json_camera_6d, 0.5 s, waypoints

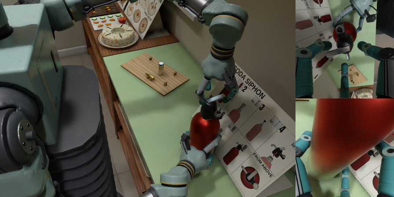R 211 163 917, 57 -36 73, 81 41 -43, 110, tips 0 -77 146, 48 30 148, -47 29 148. L 197 -10 784, 1 73 69, -80 42 -43, 62, tips 0 39 147, 34 -20 146, -33 -20 146. Base. Camera 850, 0 -73 -69
{"right": {"position": [0.211, 0.163, 0.917], "rotation": [0.142, -0.838, -0.527, 0.808, 0.406, -0.427], "gripper": 0.110, "thumb": [0.000, -0.077, 0.146], "index": [0.048, 0.030, 0.148], "middle": [-0.047, 0.029, 0.148]}, "left": {"position": [0.197, -0.010, 0.784], "rotation": [0.599, 0.549, -0.583, -0.801, 0.416, -0.431], "gripper": 0.062, "thumb": [0.000, 0.039, 0.147], "index": [0.034, -0.020, 0.146], "middle": [-0.033, -0.020, 0.146]}, "base": [0.000, 0.000, 0.000]}

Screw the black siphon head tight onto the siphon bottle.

{"right": {"position": [0.211, 0.163, 0.916], "rotation": [0.137, -0.838, -0.528, 0.809, 0.403, -0.429], "gripper": 0.095, "thumb": [-0.001, -0.056, 0.150], "index": [0.049, 0.016, 0.148], "middle": [-0.045, 0.015, 0.147]}, "left": {"position": [0.197, -0.018, 0.777], "rotation": [0.969, -0.170, 0.177, 0.246, 0.668, -0.702], "gripper": 0.064, "thumb": [0.000, 0.041, 0.147], "index": [0.035, -0.020, 0.146], "middle": [-0.034, -0.020, 0.146]}, "base": [0.000, 0.000, 0.000]}
